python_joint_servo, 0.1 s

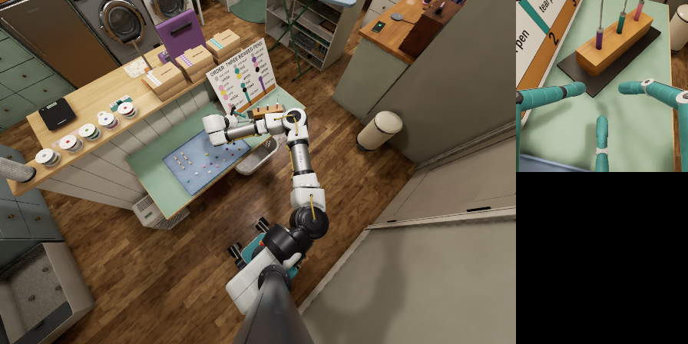R joints 101 44 -110 98 58 -109 -112, 665 -429 79, 10 -73 -67, -95 13 -28, 46, tips 0 -29 199, 25 15 199, -26 15 200. Torso joints 254. Base. Camera 130 -45 951, 27 -24 -93, -66 -75 0
arm.servo_j([1.760, 0.760, -1.914, 1.718, 1.005, -1.894, -1.949])
arm.gripper.move(0.046)
arm.move_thumb(0.000, -0.029, 0.199)
arm.move_index(0.025, 0.015, 0.199)
arm.move_middle(-0.026, 0.015, 0.200)
torso.move(0.254)
base.move(0.000, 0.000, 0.000)

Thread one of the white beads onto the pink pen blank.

arm.servo_j([1.811, 0.715, -1.932, 1.644, 1.165, -1.853, -1.803])
arm.move_index(0.026, 0.015, 0.199)
